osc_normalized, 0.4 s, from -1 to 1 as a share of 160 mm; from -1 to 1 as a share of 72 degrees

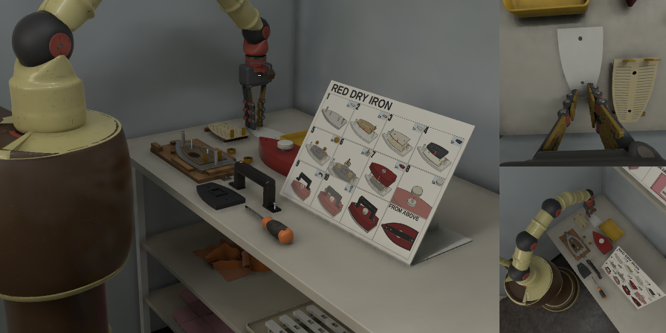R 757 101 26, 1 0 -100, -99 17 -1, 21. Base. Camera -667 -1412 701, 63 68 -37, 74 -68 1

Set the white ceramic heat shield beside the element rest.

[0.002, -0.001, -0.002, 0.000, 0.000, 0.000, 0.49, 0.000, 0.000, 0.000]
